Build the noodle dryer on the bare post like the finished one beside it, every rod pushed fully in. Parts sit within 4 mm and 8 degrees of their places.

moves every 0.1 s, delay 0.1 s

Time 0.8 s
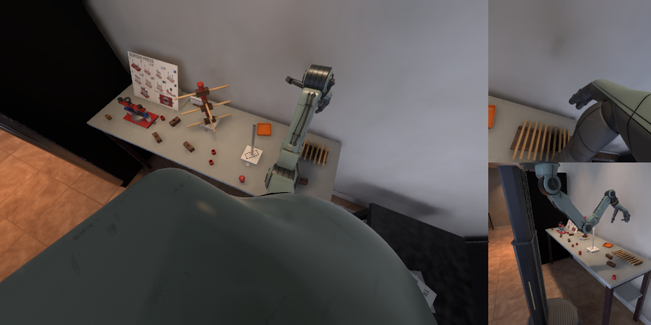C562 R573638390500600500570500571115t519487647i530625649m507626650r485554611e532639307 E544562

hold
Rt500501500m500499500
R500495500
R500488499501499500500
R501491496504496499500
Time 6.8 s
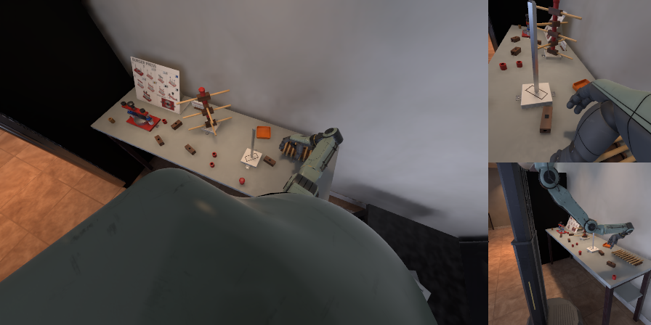C562 R562704374470592475445505584090t519501649i531610650m508610650r486548580e548638298 E544562

R486484510502483502500
R490489507501489501500
R495494503501495501500
hold
R501500500500500500500
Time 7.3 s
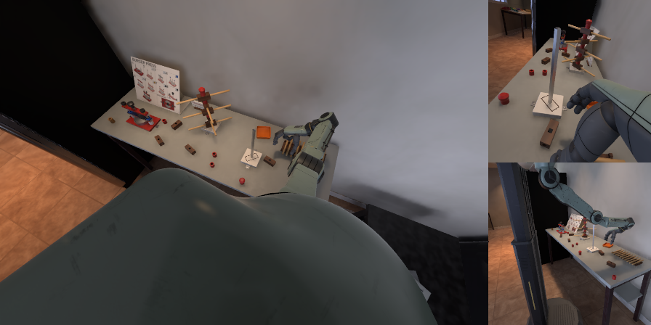C562 R556697379475592470423500564090t519501649i531610650m508610650r486548580e551626310 E544562

hold
hold
hold
R500504500e500504500
R500511500e500512500
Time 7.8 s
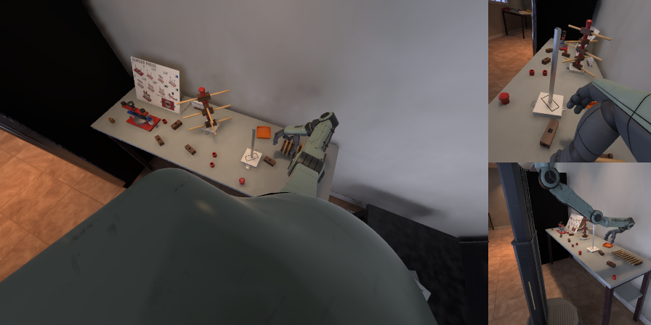C562 R556697379475592470423500564090t519501649i531610650m508610650r486548580e551626311 E544562

R500519500e500518500
R500524500e501519501
R500525500e501517502
R500520500e501518501
R500519500e500519500
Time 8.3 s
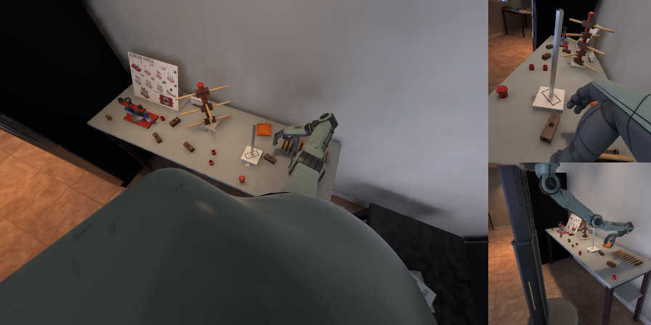C562 R556698379475592470423500564090t519501649i531610650m508610650r486548580e551625311 E544562

R500519500e500520500
R500519500e500521500
R500519500e500521500
R500519500e500521499
R500513500e499523498
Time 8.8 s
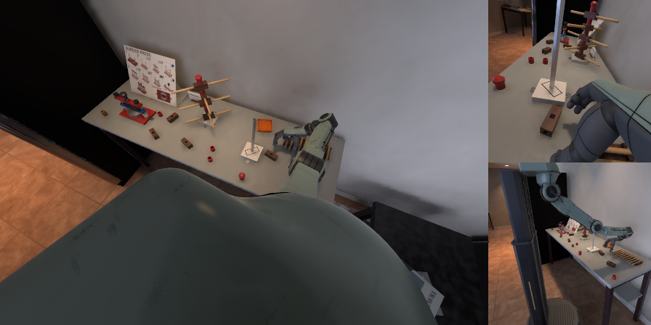C562 R556698379475592470423500564090t519501649i531610650m508610650r486548580e551627311 E544562

R500506500e499515498
hold
hold
hold
hold
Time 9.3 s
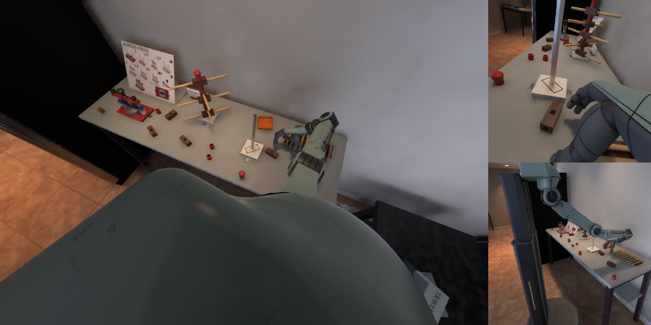C562 R556696379475592470423500564090t519501649i531610650m508610650r486548580e551626311 E544562

R501495500
R502490501t500503500i500498500m500498500
R502491501t500506500i500495500m500495500
R501494501t500509500i500492500m500491500
Rt500511500i500490500m500490500
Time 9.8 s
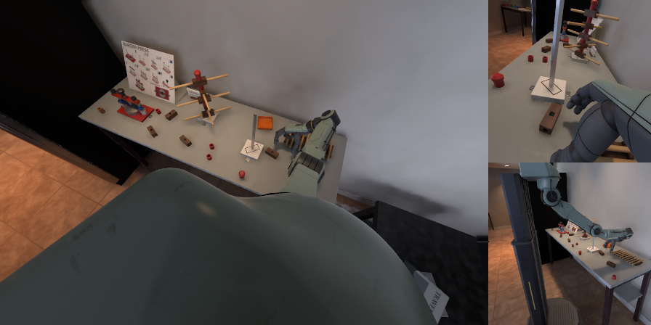C562 R557693380475592470423500564083t519505649i531607650m508607650r486548580e551626311 E544562

Rt500511500i500489500m500489500
Rt500511500i500489500m500489500
Rt500510500i500494500m500494500
Rt500508499i499496499m500496499r500500499
Rt500498500i500499500m500499500r501500500
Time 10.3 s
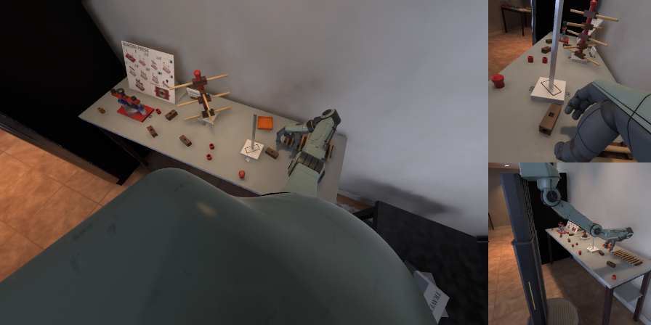C562 R557693380475592470423500564052t520521649i531593650m508592650r486548580e551626311 E544562

R500497500t500498500i500497500m500497500r501500500e500496501
R500490500t500501500i500499500m500499500r500500501e500489501
R500482500t501519497i499492499m500492498r499500498e500482500
R500476500t500501500i500498500m500499500r499500500e500479500
R500473499t500504500i500497500m500497500e500480499
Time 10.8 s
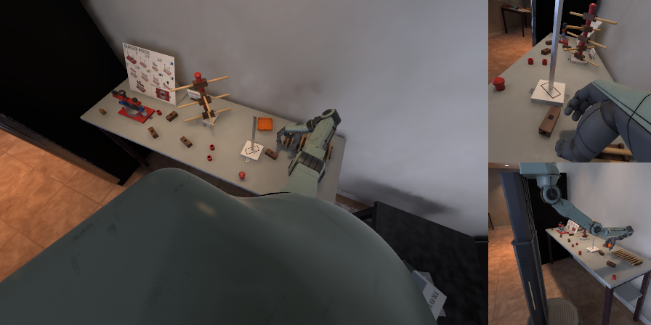C562 R557693380475592470423500564044t520526648i530589649m508589649r487548580e551626311 E544562

R500475499t499492502i501503501m500503502e500480499
R499478500t500496501m500501501e500479500
R499480500e500478501
R500479500e501478501
R500480500e501478501
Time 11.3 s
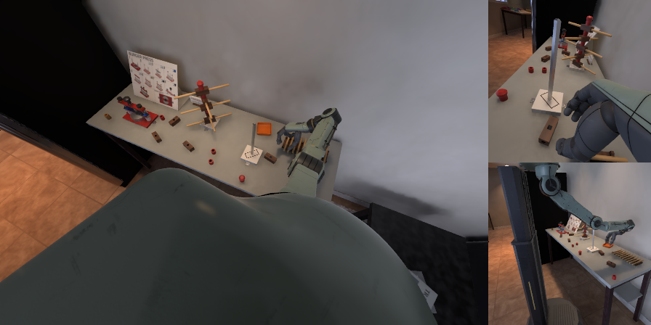C562 R556691380475592470423500564046t519524649i531589650m508588650r486548580e551625310 E544562

R500483500e501477501
R500490499e501482501
Re501493501
hold
hold
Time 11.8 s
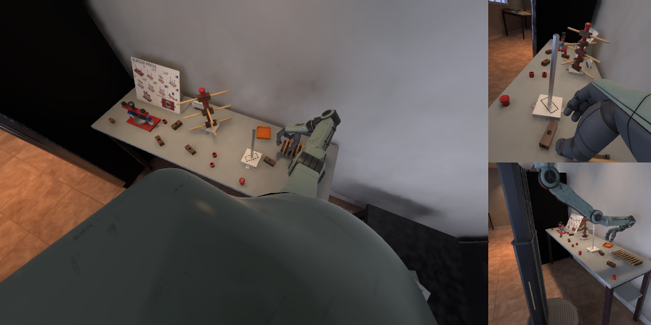C562 R557693380475592470423500564046t519524649i531589650m508588650r486548580e551626311 E544562

hold
hold
R499507498499505499500
R497515495497512498500
R495522491495519497500
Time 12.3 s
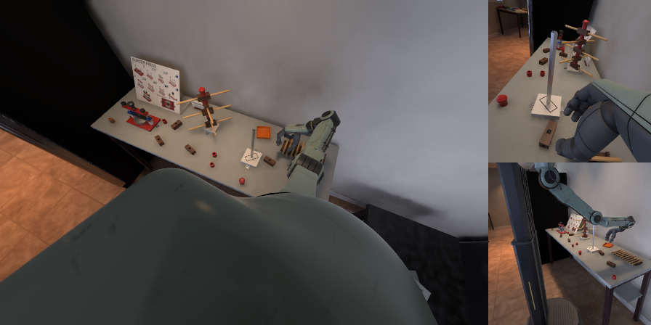C562 R556695379475592470427502568046t519524649i531589650m508588650r486548580e550628309 E544562

R495524490495524496500
R494522489495527496500
R494519490496528495500
R495515491497529494500
R497512492499529494500
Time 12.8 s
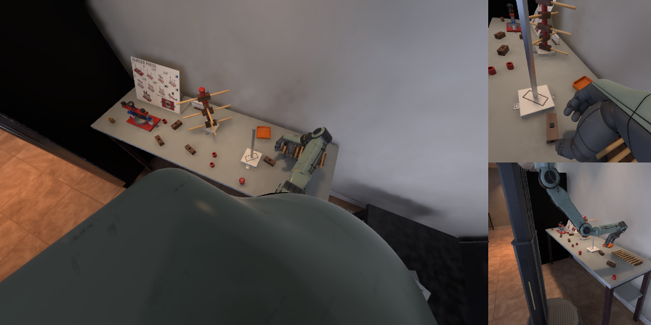C562 R553707374469592476468514594046t519524649i531589650m508588650r486548580e539646292 E544562

R497508492500529495500
R497506492501529496500
R498506491503529496500
R498507490504529495500
R496509489505528496500
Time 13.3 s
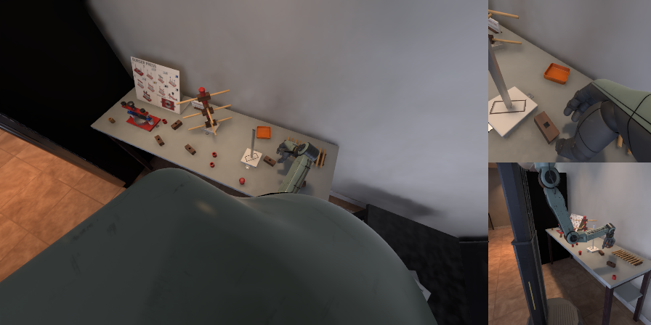C562 R552711370469595498530511595046t519524649i531589650m508588650r486548580e521661267 E544562

R494511488506526497500
R494514490506522497500
R494515493505516497500
R494517498503509498500
R495517503
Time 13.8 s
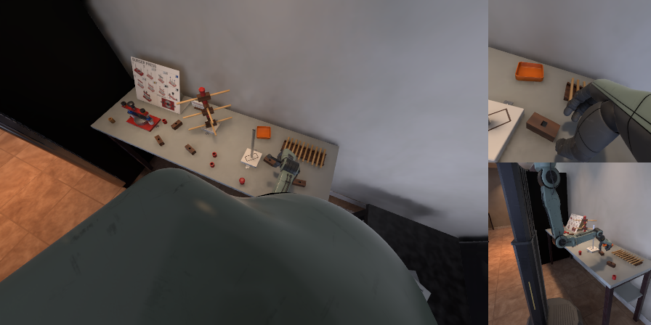C562 R549718367477596517561501579046t519524649i531589650m508588650r486548580e511664253 E544562

R497511503
R499503501500500500500
hold
R500500499
R500501501
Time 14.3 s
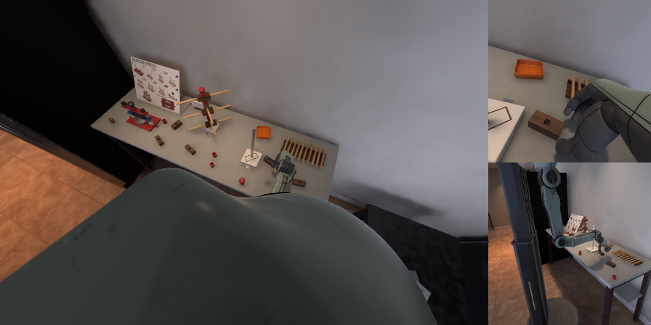C562 R548721367477596518562500579046t519524649i531589650m508588650r486548580e510664253 E544562

R498508505
R496515509501500500500
R495519509
R494518508t500503500i500497500m500498500
R493515506t500506500i500494500m500494500
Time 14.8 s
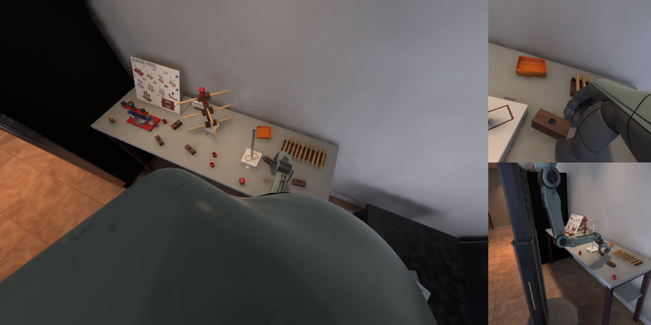C562 R546729371477596518562500579045t519524649i531588650m508588650r486548580e511664256 E544562

R494512504t500506500
R497507502t500505500i500494500m500494500
Rt500505500i500494500m500494500
Rt500504500i500494500m500495500
Rt500501500i500494500m500494500
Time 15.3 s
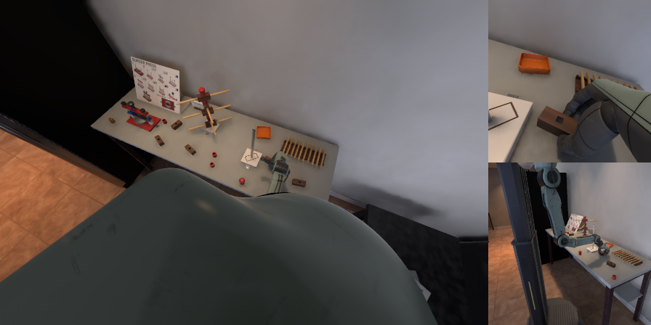C562 R545732373477596519562499579030t520531649i531580650m508580650r486548580e512663257 E544562

Rt500505499i499497499m500498499
Rt501514497i499494498m500495498r500500497
Rt502523494i498492497m500492496r500500496
Rt502523493i498490497m500491496
R500499500t502520494r500500497
